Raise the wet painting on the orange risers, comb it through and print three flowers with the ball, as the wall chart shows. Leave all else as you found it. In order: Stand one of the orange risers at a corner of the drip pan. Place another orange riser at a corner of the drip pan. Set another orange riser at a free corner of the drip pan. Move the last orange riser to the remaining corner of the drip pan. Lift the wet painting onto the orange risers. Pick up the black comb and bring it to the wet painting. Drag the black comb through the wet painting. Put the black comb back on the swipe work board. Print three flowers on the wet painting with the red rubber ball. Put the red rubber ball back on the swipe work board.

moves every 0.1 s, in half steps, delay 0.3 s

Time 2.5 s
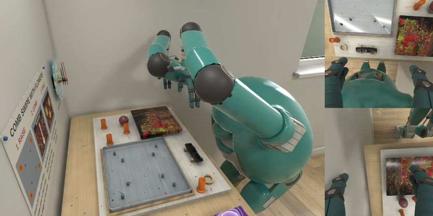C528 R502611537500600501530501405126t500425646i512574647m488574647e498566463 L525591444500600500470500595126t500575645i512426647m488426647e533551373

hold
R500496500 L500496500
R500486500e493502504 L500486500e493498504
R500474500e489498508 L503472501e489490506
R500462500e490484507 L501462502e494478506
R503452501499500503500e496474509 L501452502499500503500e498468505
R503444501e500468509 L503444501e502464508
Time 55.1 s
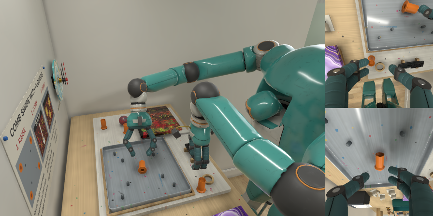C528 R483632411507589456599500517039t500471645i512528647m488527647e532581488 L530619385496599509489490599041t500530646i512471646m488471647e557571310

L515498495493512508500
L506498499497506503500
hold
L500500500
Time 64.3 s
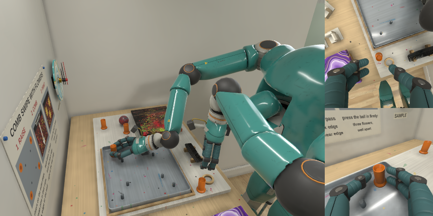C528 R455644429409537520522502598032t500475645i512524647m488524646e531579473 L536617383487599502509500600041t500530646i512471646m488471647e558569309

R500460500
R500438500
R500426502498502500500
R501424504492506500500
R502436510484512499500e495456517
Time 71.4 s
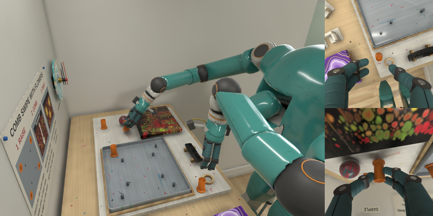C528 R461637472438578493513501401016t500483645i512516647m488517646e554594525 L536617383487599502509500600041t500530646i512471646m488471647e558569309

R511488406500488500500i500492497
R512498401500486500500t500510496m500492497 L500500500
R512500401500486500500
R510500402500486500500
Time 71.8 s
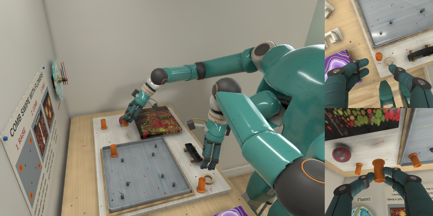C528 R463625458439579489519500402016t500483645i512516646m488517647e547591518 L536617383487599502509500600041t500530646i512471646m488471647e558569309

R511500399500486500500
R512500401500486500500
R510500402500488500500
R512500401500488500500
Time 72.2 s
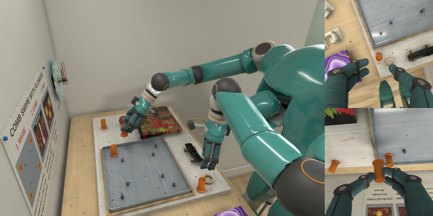C528 R465626436441579482529500404016t500483645i512515646m488517646e541592505 L536617383487599501509500600041t500530646i512471646m488471647e558569309

R512498401498486500500
R512498401498486500500
R512500401500486500500
R512500401500486502500
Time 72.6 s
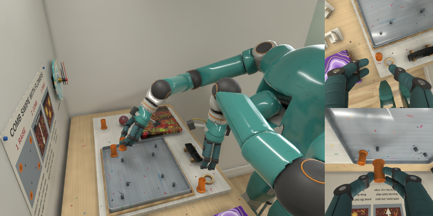C528 R467626414443579477539500408016t500483645i512515646m488517646e536592489 L536617383487599501509500600041t500530646i512471646m488471647e558569309

R512500401500488502500
R511506406500488500500
R509518416500488500500
R506528441500492500500
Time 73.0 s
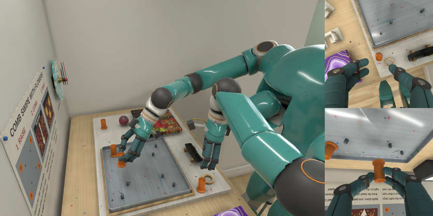C528 R470626392445578470548500412016t500483645i512515646m488517646e535590472 L536617383487599501509500600041t500530646i512471646m488471647e558569309

R502530473500496500500
R501524494
hold
hold
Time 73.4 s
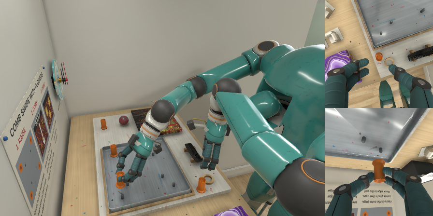C528 R471630376448579467554501416016t500483645i512515646m488517646e536590461 L536617383487599502509500600041t500530646i512471646m488471647e558569309

hold
hold
R502514502498500498500
R502526502
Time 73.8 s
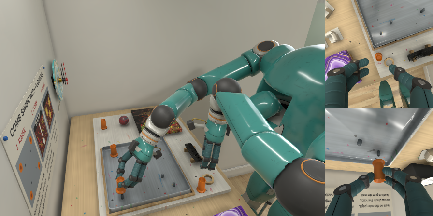C528 R471632376448579467554500416016t500483645i512515646m488517646e536591461 L536617383486599502509500600041t500530646i512471646m488471647e558569309

R500526502
R500520500500500498500
R502520500
R502518500
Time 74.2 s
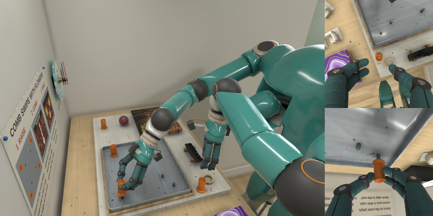C528 R471637376449579466554499416016t500483645i512515646m488517646e537593461 L536617383487599502509500600041t500530646i512471646m488471647e558569309

R500516500
R500514500t500507497i500495498m500494498
Rt500503499i500498499m500498499
Rt500499500i500501500m500501500
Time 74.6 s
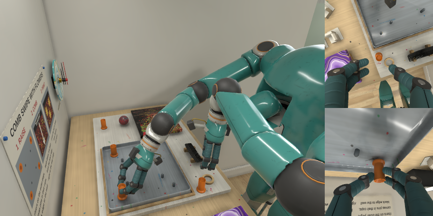C528 R472640376449579466554499416016t500483645i512515646m488517646e538594461 L536617383487599502509500600041t500530646i512471646m488471647e558569309

Rt500498500i500502500m500502500
Rt500497500i500503500m500503500
Rt500496500i500504500m500504500
Ri500505500
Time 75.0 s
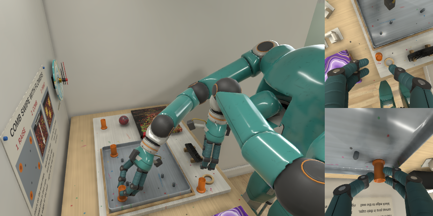C528 R472642376449579466554499416019t500482645i512517646m488518647e538595460 L536617383487599502509500600041t500530646i512471646m488471647e558569309

Rt500497500
hold
hold
hold
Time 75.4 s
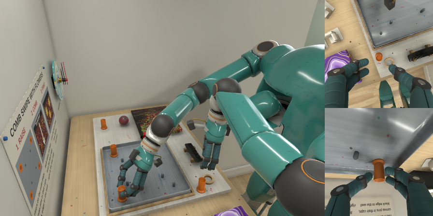C528 R472641376449579466554499416028t500477645i512522646m488522647e538595460 L536617383487599502509500600041t500530646i512471646m488471647e558569309

hold
R500482500t500493500i500506500m500507500
R498460502
R493442516500502500500i500505500m500505500
R487438535500504500500
R477460564500508500500
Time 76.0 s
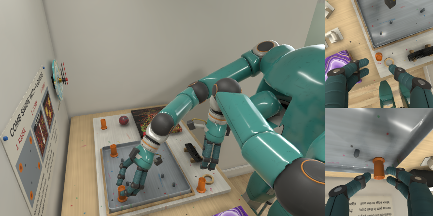C528 R472637376449579466554498416038t500472645i512526647m488527647e537593461 L536617383487599502509500600041t500530646i512471646m488471647e558569309

R468488589500512500500e489496566
R464502600500514500500
R461502598500514500500
R463502598500514500500
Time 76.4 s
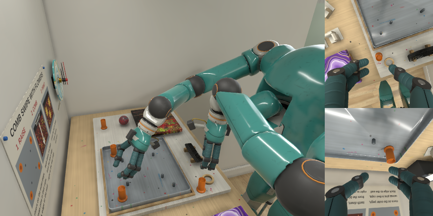C528 R467629389447579469549499413042t500470645i512529647m488529647e535590472 L536617383487599502509500600041t500530646i512471646m488471647e558569309

R463502598500512502500
R464504600502512500500
R464502600502514500500
R463502598500514500500
